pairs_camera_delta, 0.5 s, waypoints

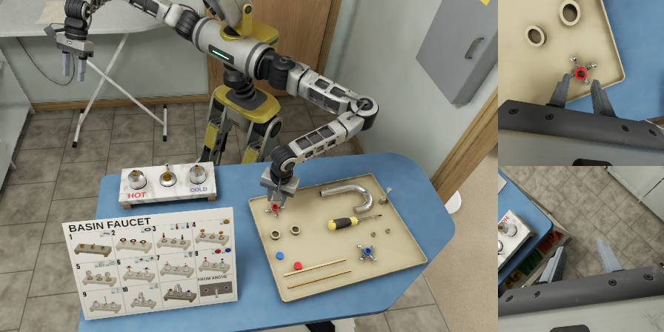R -591 -307 1195, -24 89 38, -90 -35 25, 52. L 91 111 1177, -5 64 77, -91 -34 23, 35. Base. Camera 1040, 5 -64 -76

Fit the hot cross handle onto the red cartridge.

R: position x=+0 y=+0 z=+0 | L: position x=-2 y=+26 z=+33 | base forward=+0 left=+0 turn_left=+0.0
